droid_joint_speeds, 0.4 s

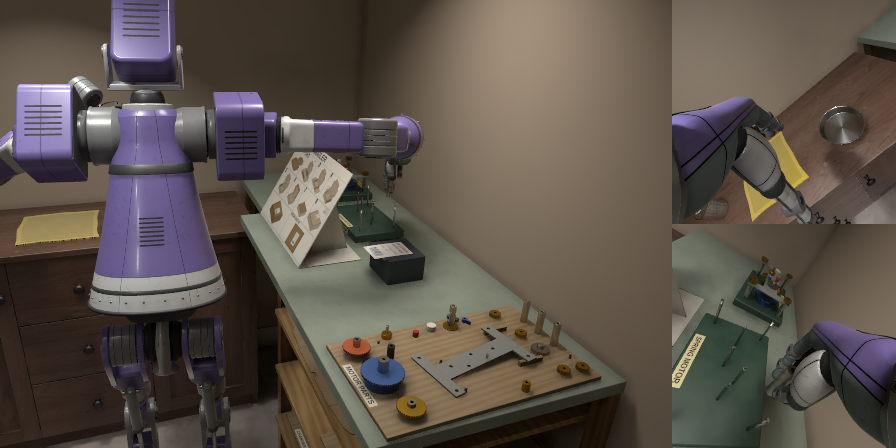R joints 104 100 -104 71 113 -40 -30, 349 -673 155, 5 -2 -100, 98 -17 5, 5, tips 14 36 124, 24 59 126, 6 55 125, -10 43 56. L joints 69 43 -41 117 44 -99 48, 495 175 245, 0 0 -100, -100 0 0, 96, tips 15 12 123, 21 -106 124, 4 -106 125, -13 -107 122. Torso joints 512. Base. Camera -1199 -112 725, 89 -23 -39, -23 -97 4

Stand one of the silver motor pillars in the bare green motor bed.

[0.00, 0.01, 0.00, 0.01, 0.00, 0.00, 0.00, 1.00, 0.000, 0.000, 0.000, 0.000, 0.000, 0.000, 0.000, 0.000, 0.000, 0.000, 0.000, 0.000, 0.00, 0.00, 0.00, 0.01, 0.00, 0.00, 0.00, 0.00, 0.000, 0.000, 0.000, 0.000, 0.000, 0.000, 0.000, 0.000, 0.000, 0.000, 0.000, 0.000, 0.000, 0.235, 0.020, -0.017]
